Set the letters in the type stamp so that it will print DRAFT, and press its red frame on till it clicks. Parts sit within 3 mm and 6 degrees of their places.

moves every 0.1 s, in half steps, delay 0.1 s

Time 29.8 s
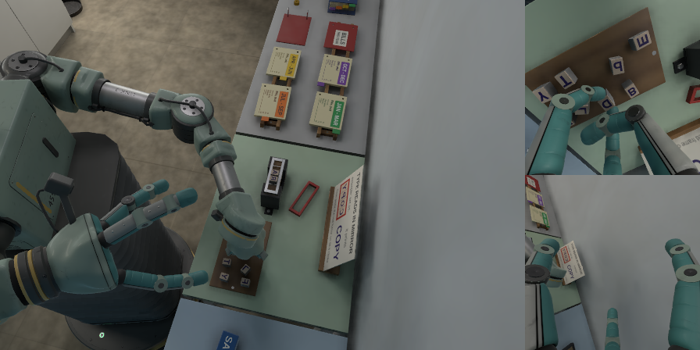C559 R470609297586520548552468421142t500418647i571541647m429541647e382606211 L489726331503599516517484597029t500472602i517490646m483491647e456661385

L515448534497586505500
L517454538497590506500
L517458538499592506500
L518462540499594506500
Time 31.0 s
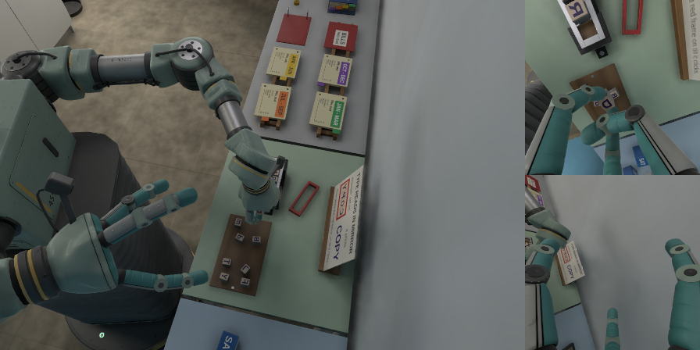C559 R470609297586520548552468421142t500418647i571541647m429541647e382607211 L498708349509600504598492484029t500472602i517490646m483491647e458641408

L510484543506594503500
L508486541506594501500
L508488541506592501500
L505488540506592501500
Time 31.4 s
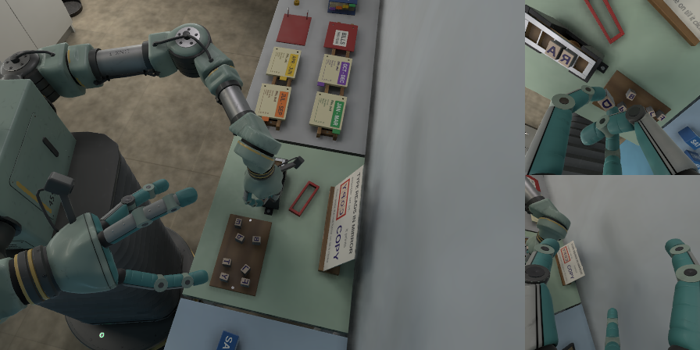C559 R470609297586520548552468421142t500418647i571541647m429541647e382607211 L500706355508600502576495435029t500472602i517490646m483491647e457637413

L506490542506592499500
L503494540506594499500
L503498540506594497500
L501502534504588497500
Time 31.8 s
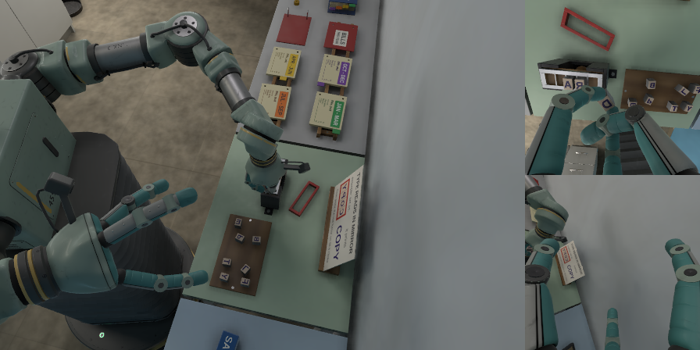C559 R470609297586520548552468421142t500418647i571541647m429541647e382607211 L502704362509600501531498405029t500472602i517490646m483491647e456634419

L500504530504578497500
L499510524502560498500
L498516518502540498500
hold
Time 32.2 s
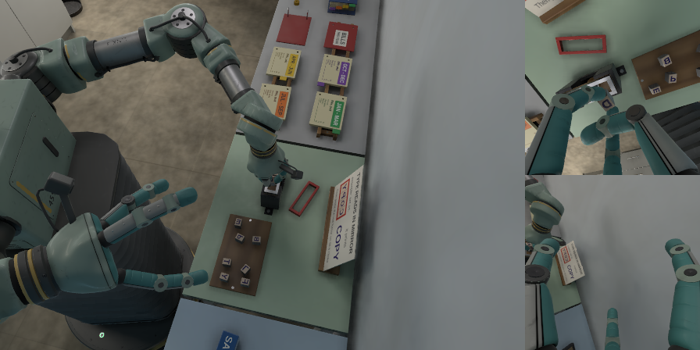C559 R470609297586520548552468421142t500418647i571541647m429541647e382607211 L502706367511599498485500401029t500472602i517490646m483491647e454633424

hold
L498500502500502500500
hold
hold
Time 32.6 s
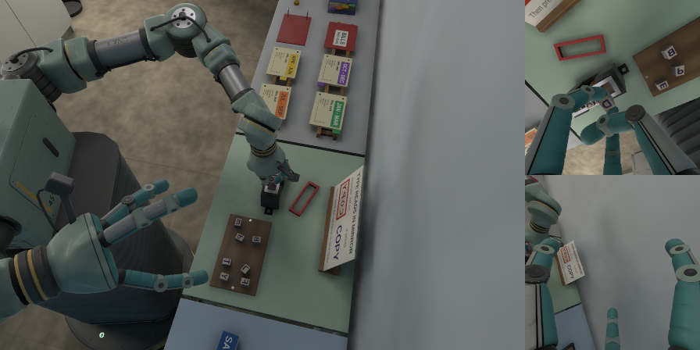C559 R470609297586520548552468421142t500418647i571541647m429541647e382607211 L502708368511599498476501403029t500472602i517490646m483491647e454634425

hold
L498500500
L500502498502500498500
L500510498
L500516500
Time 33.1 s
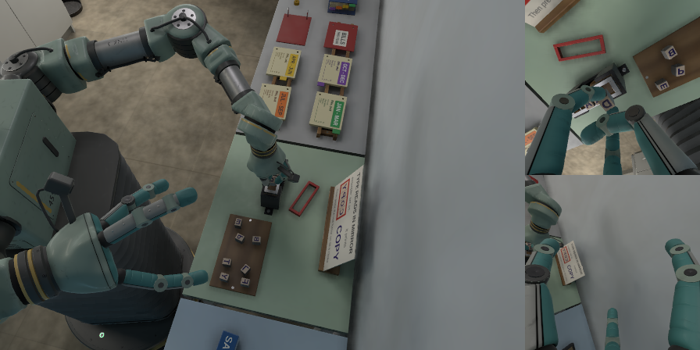C559 R470609297586520548552468421142t500418647i571541647m429541647e382607211 L502708368511599498476501403029t500472602i517490646m483491647e454634425

L498520502
L498518502
L498514502
L498510502
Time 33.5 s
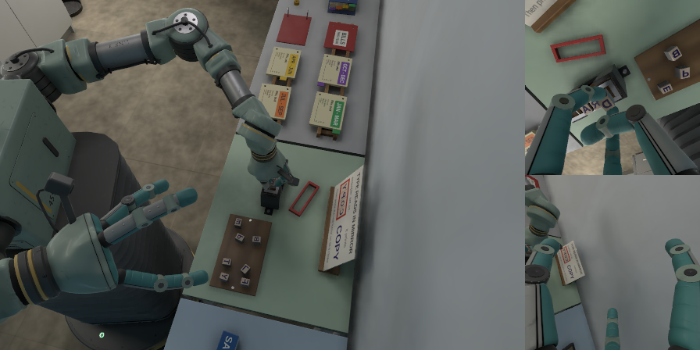C559 R470609297586520548552468421142t500418647i571541647m429541647e382607211 L503712368511599499476502403029t500472602i517490646m483491647e455636424

L496506501
L494504499
L492502499
L492502499
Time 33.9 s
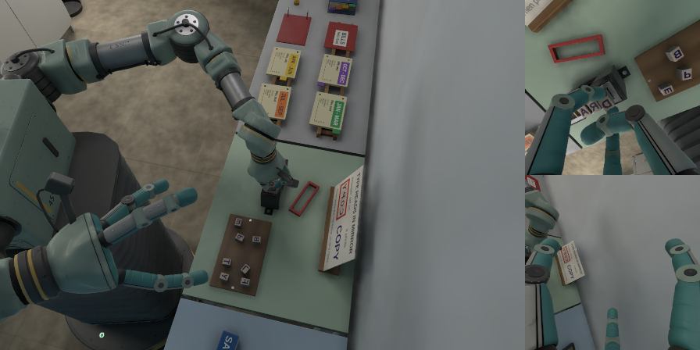C559 R470609297586520548552468421142t500418647i571541647m429541647e382607211 L502713367512599499476502403029t500472602i517490646m483491647e455637424

L496502501497502505500
L499502504491502509500
L503504508486500516500
L505504509484500518500
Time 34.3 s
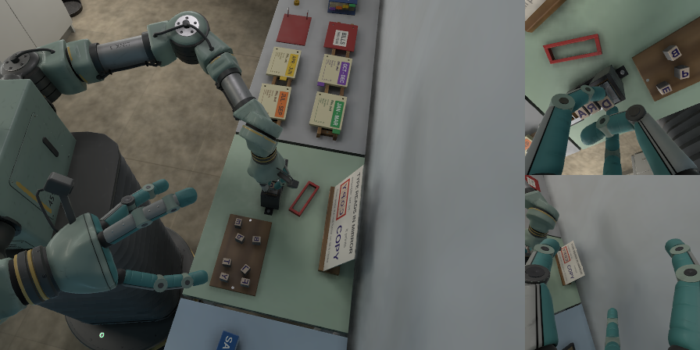C559 R470609297586520548552468421142t500418647i571541647m429541647e382607211 L502714367509600496475498403029t500472602i517490646m483490647e455638424

L505502507488500514500
hold
hold
hold
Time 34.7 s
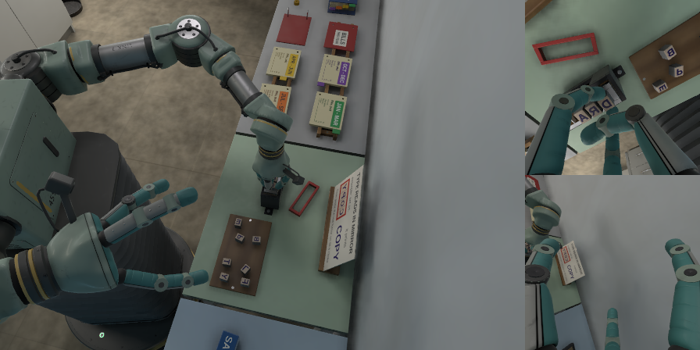C559 R471609297586520548552468421142t500418647i571541647m429541647e382607211 L503715368501599490475490404029t500472602i517490646m483490647e455641425

hold
hold
Li508495500m492495500
Li512493499m488493499
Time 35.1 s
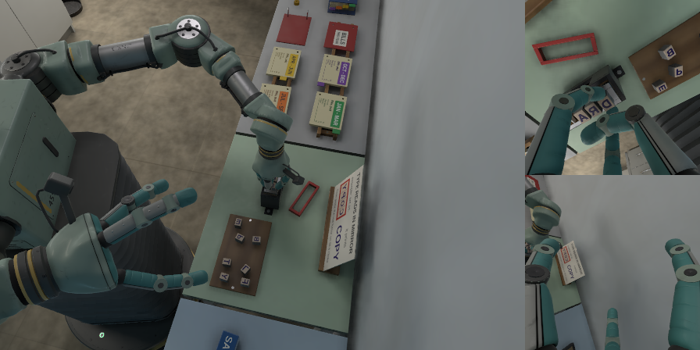C559 R470609297586520548552468421142t500418647i571541647m429541647e382607211 L503715368501599490475490404029t500472602i517490646m483490647e455641425

Li513493499m487493499
Li505498500m495498500
Li498502501m502501501
Li495503501m505503501
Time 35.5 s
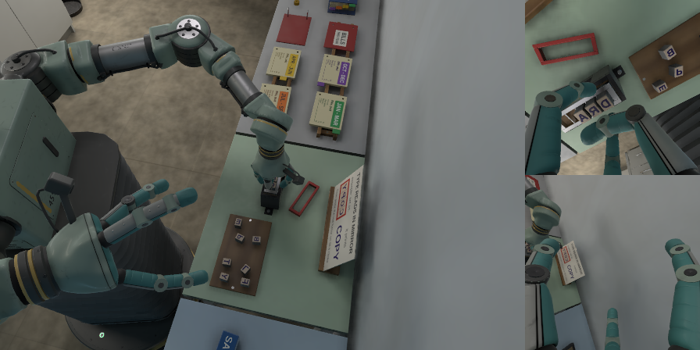C559 R470609297586520548552468421142t500418647i571541647m429541647e382607211 L503715368501599490475490404046t500472602i528484646m472484646e455641425

hold
Li497501500
hold
hold
L494482489
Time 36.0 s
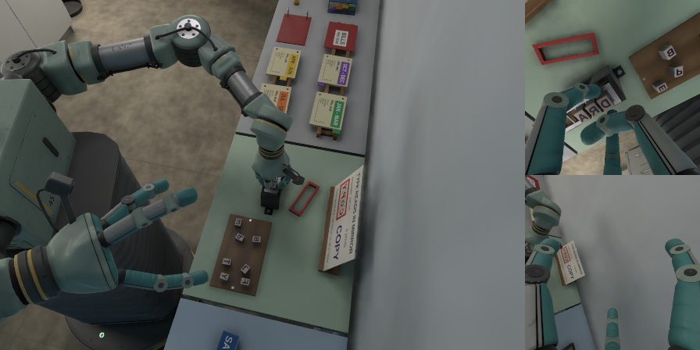C559 R470609297586520548552468421142t500418647i571541647m429541647e382607211 L503715368501599490475490404039t500472602i523486646m477487647e455641425

L490468473
L482464442496500503500
L476476416490500503500
L471492393479500507500
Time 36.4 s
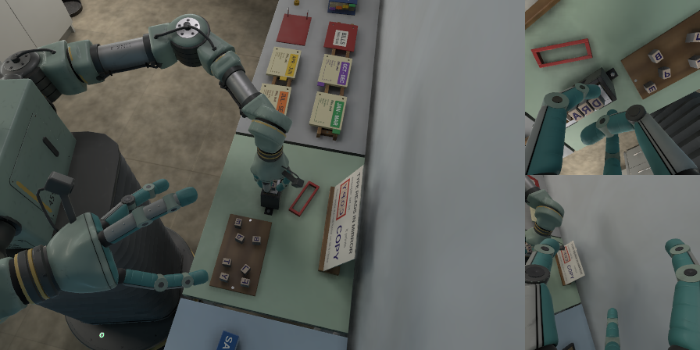C559 R470609297586520548552468421142t500418647i571541647m429541647e382607211 L501711362500599489476489404038t500472602i523486646m477487647e455639423

L467506381471498508500
L467516377463498511500
L467522377459498512500
L467530379457500512500
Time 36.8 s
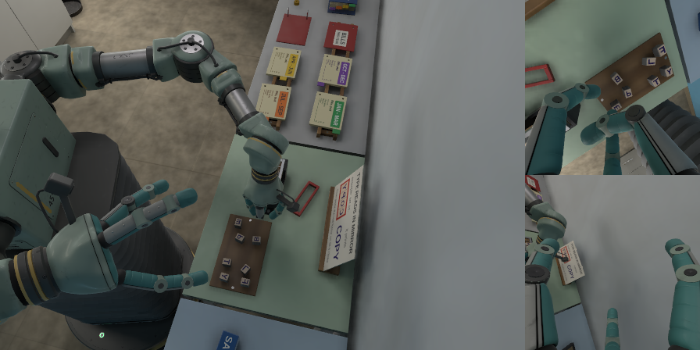C559 R470609297586520548552468421142t500418647i571541647m429541647e382607211 L496712342496596473477472407038t500472602i523486646m477487647e457644415

L468536383455498512500
L469544391453498512500
L473548407455498512500
L479546432465500509500
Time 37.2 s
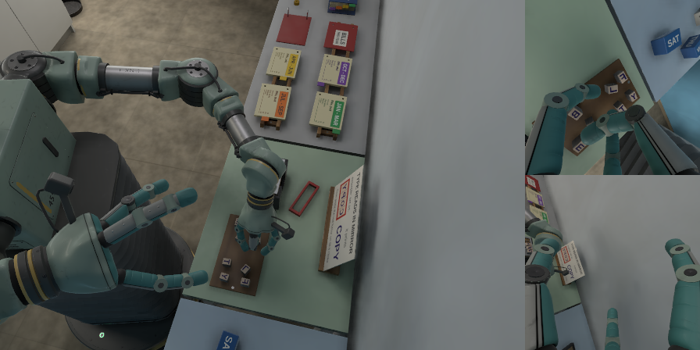C559 R470609297586520548552468421142t500418647i571541647m429541647e382607211 L491718321489585449481448417038t500472602i523486646m477487647e457658409

L484538458475500506500
L489524479
hold
L496500499498500500500
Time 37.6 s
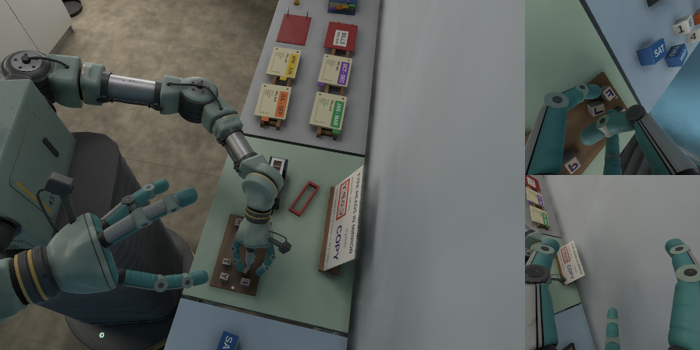C559 R470609297586520548552468421142t500418647i571541647m429541647e382607211 L489725313486577438483436425038t500472602i523486646m477487647e455670406

hold
hold
hold
L493500493
L486504484
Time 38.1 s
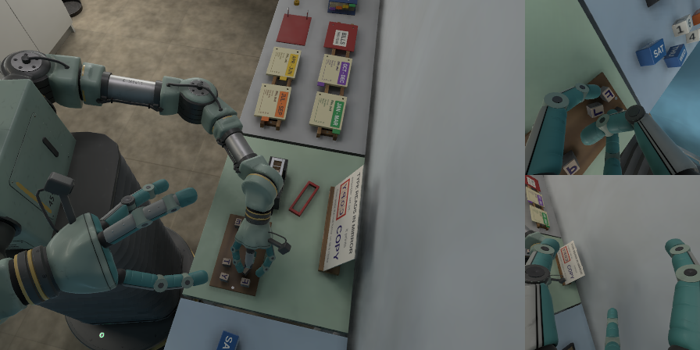C559 R470609297586520548552468421142t500418647i571541647m429541647e382607211 L489725313486577437483436425038t500472602i523486646m477487647e455671406

L481508476
L481512476
L486518484
L491524491
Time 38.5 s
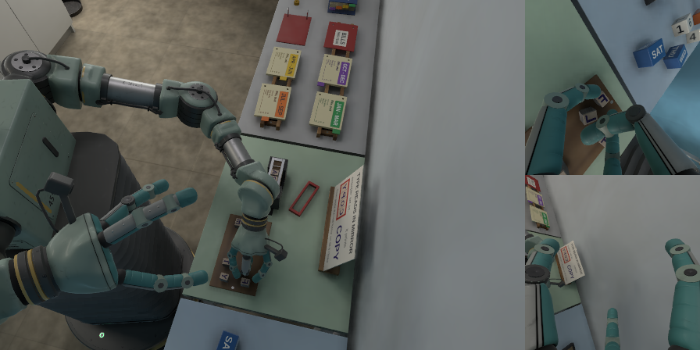C559 R470609297586520548552468421142t500418647i571541647m429541647e382607211 L486726309486577438483436425038t500472602i523486646m477487647e455672404

L496524499
L498518502
L498510502
hold
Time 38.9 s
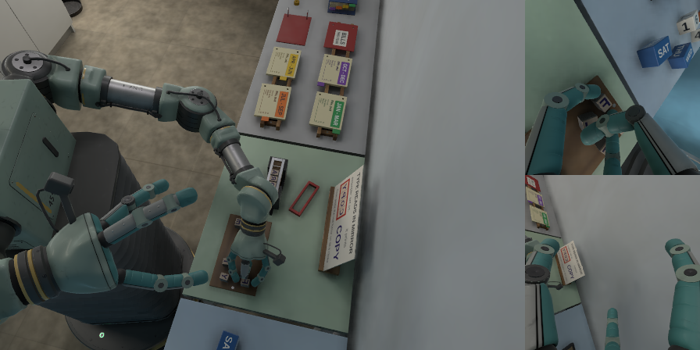C559 R470609297586520548552468421142t500418647i571541647m429541647e382607211 L486731308486577438483436425038t500472602i523486646m477487647e454675402

hold
hold
Li494504500m507504500
hold
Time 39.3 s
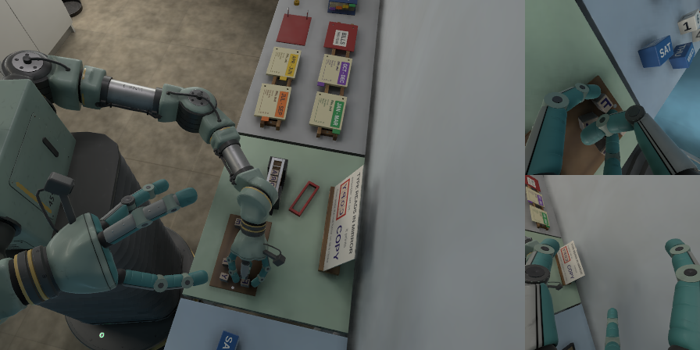C559 R470609297586520548552468421142t500418647i571541647m429541647e382607211 L486731308486577438483436425038t500472602i523487646m477487647e454675402

hold
Lm502501500
Li496501500m502501499
Li495502500m503501499
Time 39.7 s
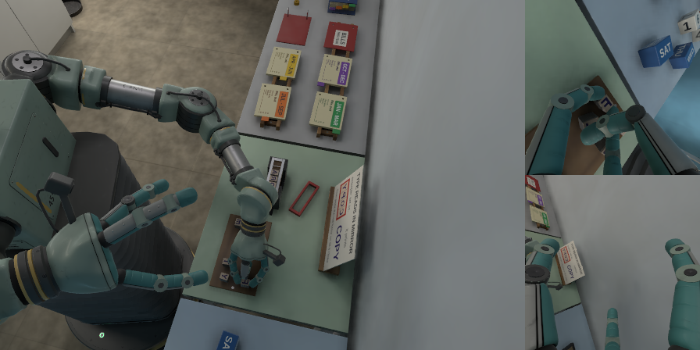C559 R470609297586520548552468421142t500418647i571541647m429541647e382607211 L486731308486577438483436425030t500472602i518490647m482490647e454675402

Li493502499m504501498
Li493502498m505501498
Li493501497m506501498
Li493501496m508501498
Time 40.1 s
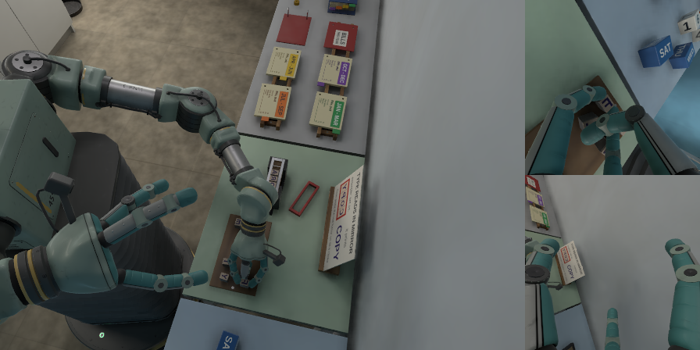C559 R470609297586520548552468421142t500418647i571541647m429541647e382607211 L486731308486577438483436425029t500472602i516491648m482491647e454675402

hold
hold
hold
hold
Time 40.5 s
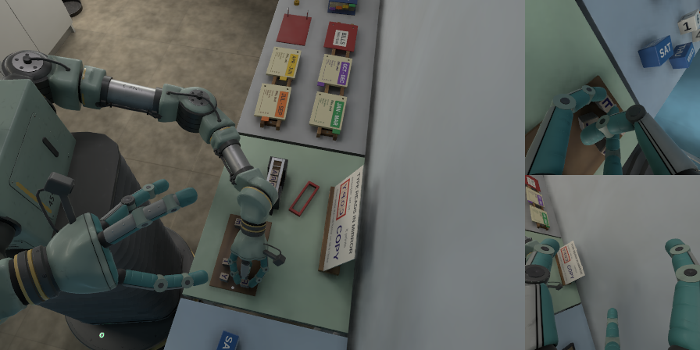C559 R470609297586520548552468421142t500418647i571541647m429541647e382607211 L486731308486577438483436425028t500472602i516491646m482491647e454675402

L499474506
L500448512
L504418530498500498500e509466533
L509404553496500499500e507458553
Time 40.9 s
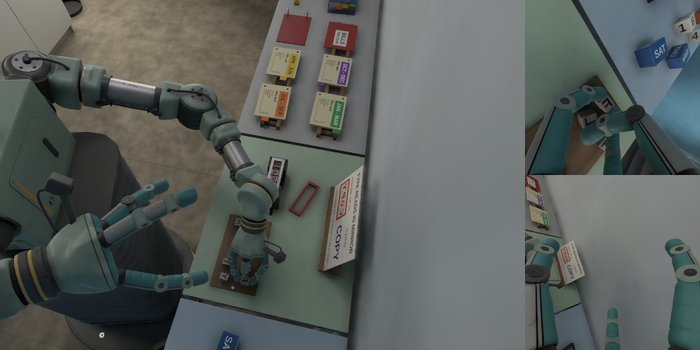C559 R470609297586520548552468421142t500418647i571541647m429541647e382607211 L486726309486577438483436425028t500472602i516491646m482491647e455673403

L518404584494500499500
L527412609494500497500
L532430627492500497500
L533442635492500497500
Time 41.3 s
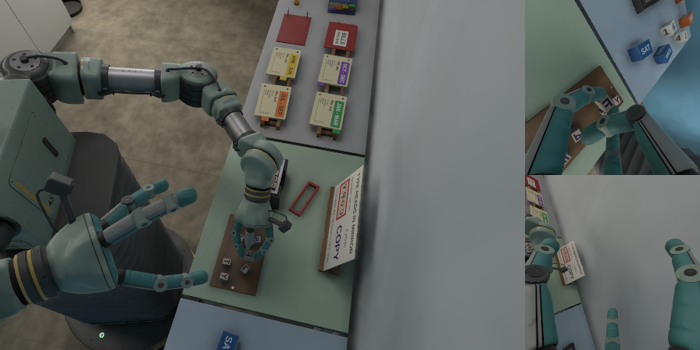C559 R470609297586520548552468421142t500418647i571541647m429541647e382606211 L490711323487575435482434427028t500472602i516491646m482491647e455666416

L533454639492502497500
L536462642494502497500
L536468644494500497500
L536474646494500497500
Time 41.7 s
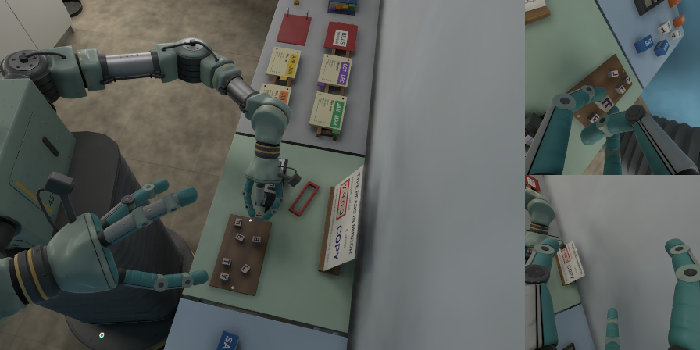C559 R470609297586520548552468421142t500418647i571541647m429541647e382607211 L496704346488572432481431430028t500472602i516491646m482491647e452662432

L534482647492500497500
L536488644492500497500
L533500637492500497500
L529510621494500497500
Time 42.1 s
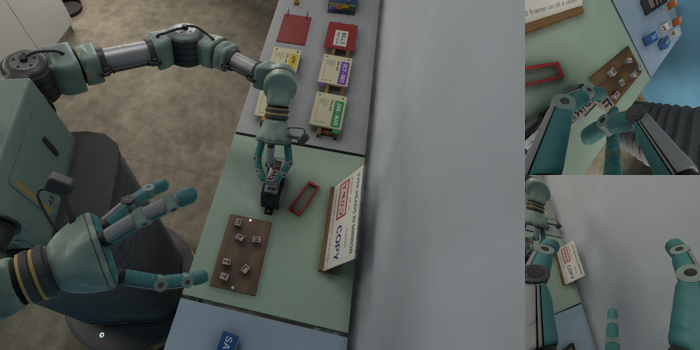C559 R470609297586520548552468421142t500418647i571541647m429541647e382607210 L503701371489569428480428434028t500472602i516491646m482491647e446660444

L520524588
L512530555498500498500
L503524524
hold
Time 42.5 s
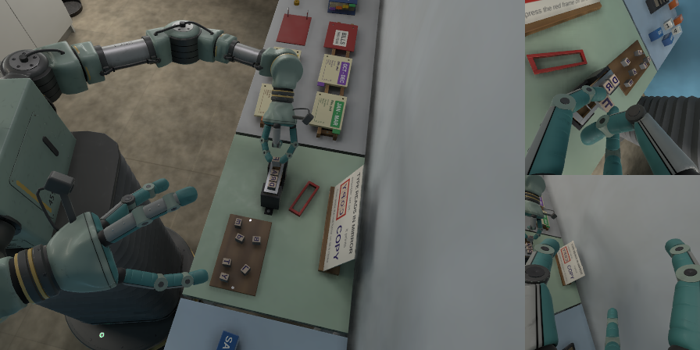C559 R470609297586520548552468421142t500418647i571541647m429541647e382607210 L506705385490567427479426436028t500472602i516491646m482491647e444661448

hold
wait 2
L498498500
L498500500
L498508498498500500500
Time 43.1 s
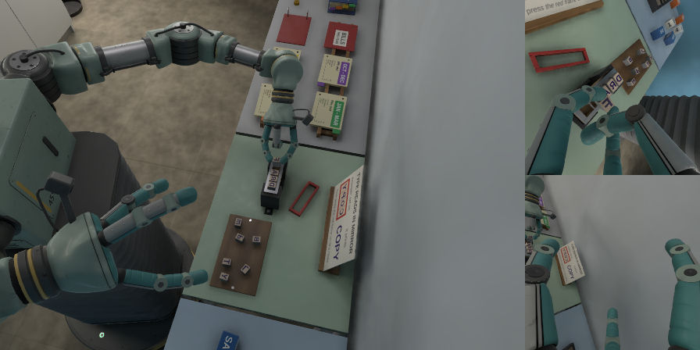C559 R470609297586520548552468421142t500418647i571541647m429541647e382607210 L507706386490567427479427435028t500472602i516491646m482491647e444662448

L498518498496500503500
L498520498
L498520500
L496514501
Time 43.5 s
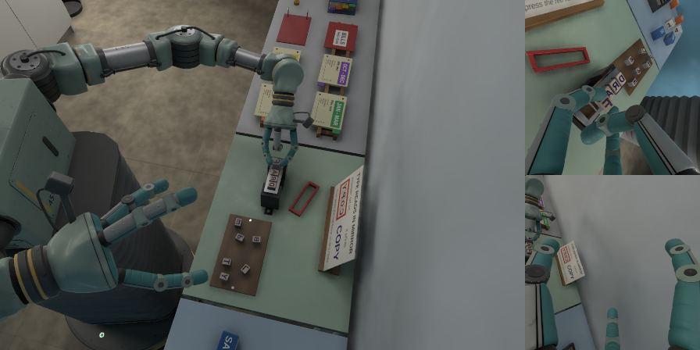C559 R470609297586520548552468421142t500418647i571541647m429541647e382607211 L507709385490566426480425437028t500472602i516491646m482491647e444663446

L496512501
L494506503
L495502505
L495500507
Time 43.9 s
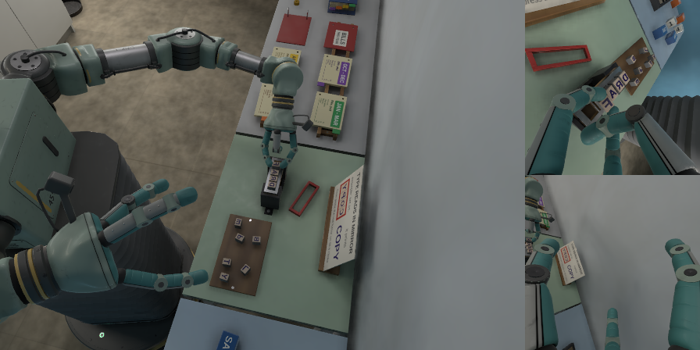C559 R470609297586520548552468421142t500418647i571541647m429541647e382607211 L507711385490566426480425437028t500472602i516491646m482491647e444665446

L495500507
L496502503504500501500
L498504498511500505500
L501504492517500508500
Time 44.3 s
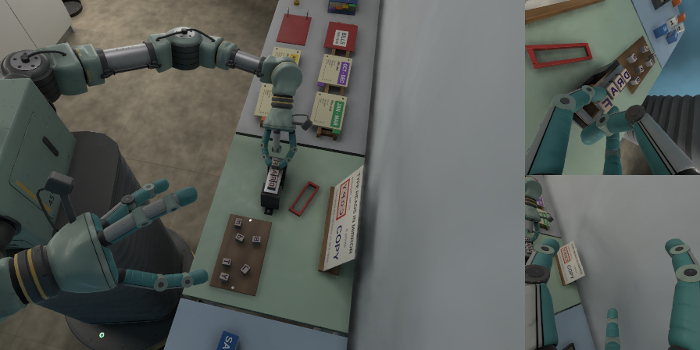C559 R470609297586520548552468421142t500418647i571541647m429541647e382607211 L506712386489567426480426436028t500472602i516491646m483491647e444665447

L501504490521500509500
L501502492517500508500
hold
hold
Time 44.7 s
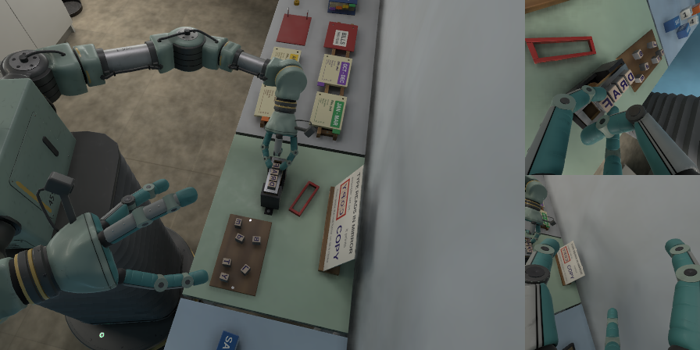C559 R470609297586520548552468421142t500418647i571541647m429541647e382607211 L507713385486573434484432428028t500472602i516491646m483491647e447662443

hold
hold
hold
hold
L496498499
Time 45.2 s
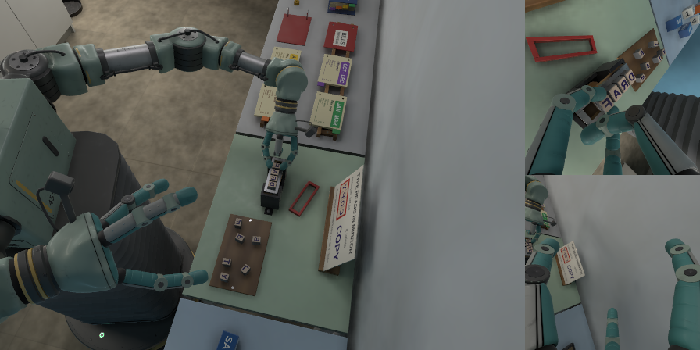C559 R470609297586520548552468421142t500418647i571541647m429541647e382607211 L507713385486574434484433428028t500472602i516491646m483491647e447661442

hold
L496498499
hold
hold
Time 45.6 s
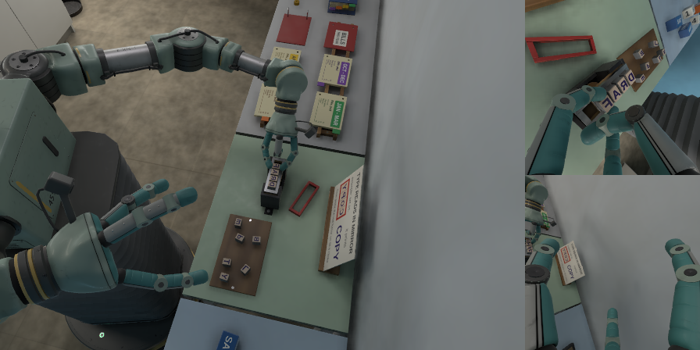C559 R470609297586520548552468421142t500418647i571541647m429541647e382607210 L507714384486574434484433428028t500472602i516491646m483491647e447662442

Li510494500m492495500
Li512493498m487493499
Lm487493499
Li505497500m495497500
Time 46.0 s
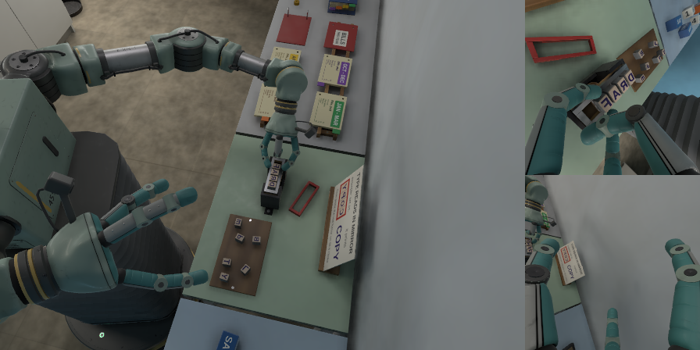C559 R470609297586520548552468421142t500418647i571541647m429541647e382607210 L507714384486574434484433428041t500472602i524486645m475486647e447662442

Li499501501m503501500
Li496502502m506503500
hold
hold
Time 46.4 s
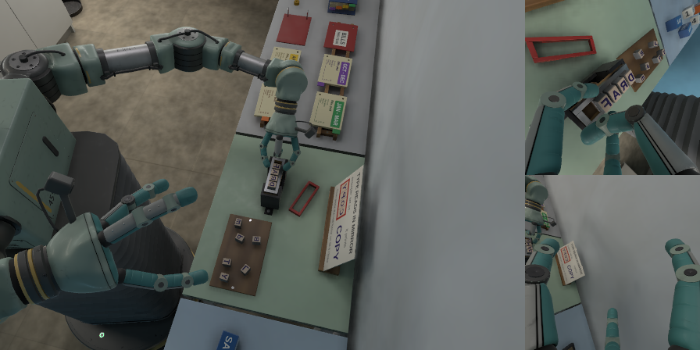C559 R470609297586520548552468421142t500418647i571541647m429541647e382607210 L507714384486574434484433428041t500472602i525486646m475486646e447662442

hold
hold
L496474499
L493450493
L485422478
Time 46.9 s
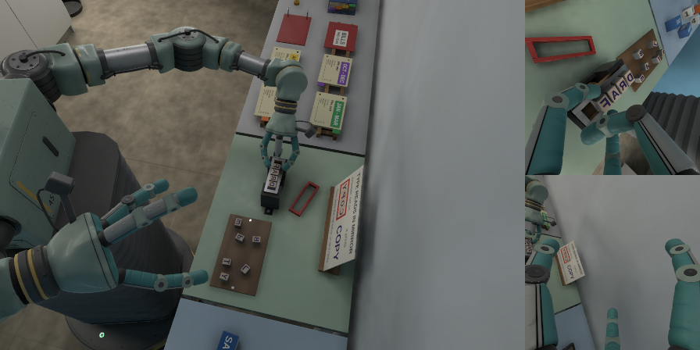C559 R470609297586520548552468421142t500418647i571541647m429541647e382607210 L507712384486574434484433428038t500472602i523487647m477487646e447661442

L474412459
L458416431500498500500
L447430408502498500500
L438456389502496500500
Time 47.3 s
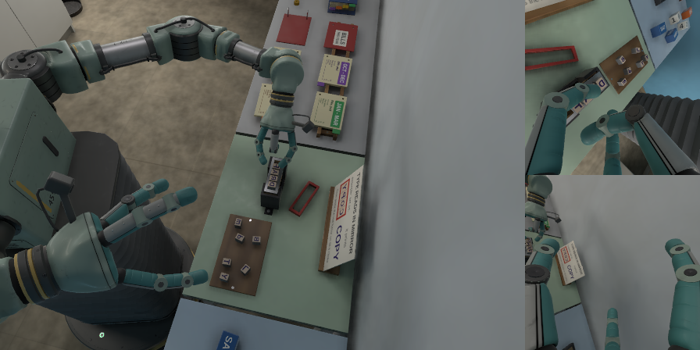C559 R470609297586520548552468421142t500418647i571541647m429541647e382607210 L503699376486574434484433428038t500472602i523487647m477487646e447655445

L435480382
L433506378
L433524380502498500500
L436542386
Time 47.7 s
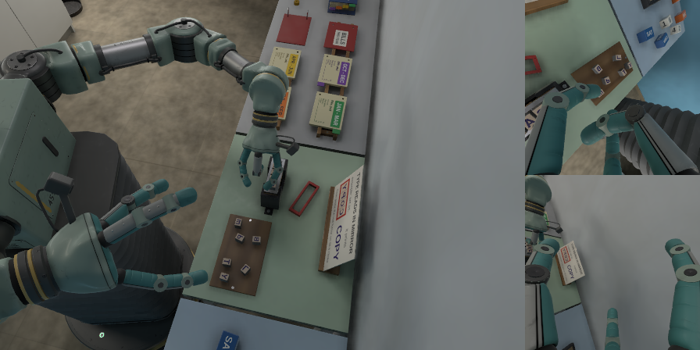C559 R470609297586520548552468421142t500418647i571541647m429541647e382607211 L492696356487575435485434426038t500472602i523487647m477487646e448655443

L439558391502496500500
L444574399
L447584408
L455590423500498500500
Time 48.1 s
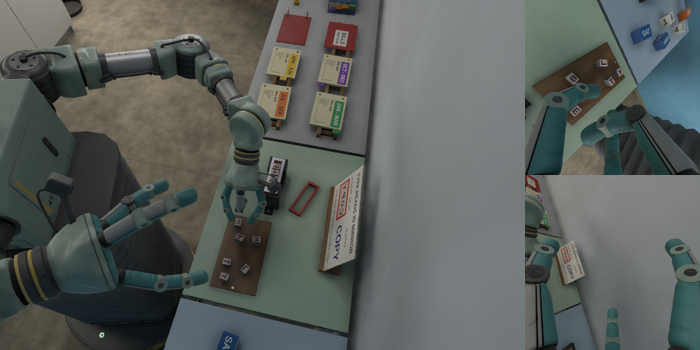C559 R470609297586520548552468421142t500418647i571541647m429541647e382607211 L482706338488576436486435425038t500472602i523487647m477487646e450662436

L463590438
L474576457
L482558472
L490532485
